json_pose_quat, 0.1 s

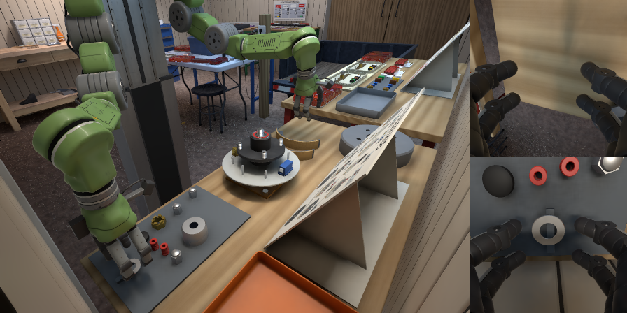R 456 -436 41, 0 0 -100, 100 -3 0, 49, tips 18 -33 146, 18 32 146, -18 32 146, -18 -33 146. L 474 316 91, 1 34 -94, -2 -94 -34, 60, tips 19 38 146, 18 -38 146, -18 -38 146, -18 38 147. Base. Camera 828 -533 450, -55 65 -53, 78 63 -5
{"right": {"position": [0.456, -0.436, 0.041], "rotation": [0.000, -0.718, -0.696, 0.001], "gripper": 0.049, "thumb": [0.018, -0.033, 0.146], "index": [0.018, 0.032, 0.146], "middle": [-0.018, 0.032, 0.146], "ring": [-0.018, -0.033, 0.146]}, "left": {"position": [0.474, 0.316, 0.091], "rotation": [0.174, -0.985, 0.012, -0.002], "gripper": 0.060, "thumb": [0.019, 0.038, 0.146], "index": [0.018, -0.038, 0.146], "middle": [-0.018, -0.038, 0.146], "ring": [-0.018, 0.038, 0.147]}, "base": [0.000, 0.000, 0.000]}

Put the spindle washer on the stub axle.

{"right": {"position": [0.455, -0.437, 0.035], "rotation": [0.001, -0.721, -0.693, 0.001], "gripper": 0.044, "thumb": [0.018, -0.029, 0.146], "index": [0.018, 0.029, 0.146], "middle": [-0.018, 0.027, 0.146], "ring": [-0.018, -0.028, 0.146]}, "left": {"position": [0.474, 0.315, 0.091], "thumb": [0.019, 0.037, 0.147], "index": [0.018, -0.039, 0.146], "ring": [-0.018, 0.038, 0.146]}}
